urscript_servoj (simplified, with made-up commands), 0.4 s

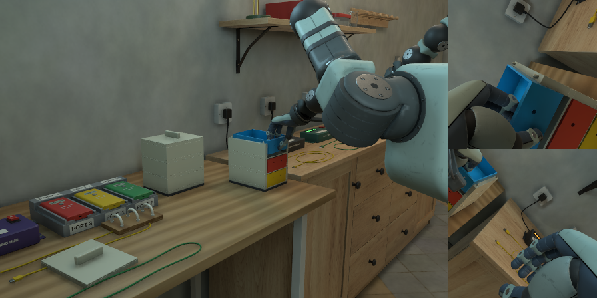R joints 157 31 28 122 22 2 -32, 509 -149 227, 15 5 -99, 91 39 15, 19, tips 13 23 104, 18 55 105, 3 55 105, -10 55 102. L joints 128 -5 40 95 63 11 18, 586 107 134, 19 24 -95, -93 -27 -25, 3, tips 14 -30 104, 18 -46 105, 4 -44 105, -10 -43 102. Torso joints 678. Base. Camera -488 642 399, 92 -31 -23, -32 -95 0
right: servoj([2.7333, 0.5487, 0.4847, 2.1235, 0.3873, 0.0267, -0.5575])
right: rq_move(194)
right: set_thumb([0.013, 0.023, 0.104])
right: set_index([0.018, 0.055, 0.105])
right: set_middle([0.003, 0.055, 0.105])
right: set_ring([-0.010, 0.055, 0.102])
left: servoj([2.2290, -0.0877, 0.7041, 1.6634, 1.0995, 0.2002, 0.3214])
left: rq_move(247)
left: set_thumb([0.014, -0.030, 0.104])
left: set_index([0.018, -0.046, 0.105])
left: set_middle([0.004, -0.044, 0.105])
left: set_ring([-0.010, -0.043, 0.102])
set_torso([0.678])
set_base([0.000, 0.000, 0.0000])

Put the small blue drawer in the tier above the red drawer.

right: rq_move(193)
right: set_index([0.018, 0.056, 0.105])
right: set_middle([0.003, 0.054, 0.105])
right: set_ring([-0.011, 0.055, 0.102])
left: servoj([2.1999, -0.0937, 0.6881, 1.6532, 1.0834, 0.2236, 0.3209])
left: rq_move(255)
left: set_thumb([0.014, -0.039, 0.101])
left: set_index([0.018, -0.040, 0.103])
left: set_middle([0.004, -0.040, 0.102])
left: set_ring([-0.010, -0.041, 0.101])
set_base([0.000, 0.000, -0.0001])
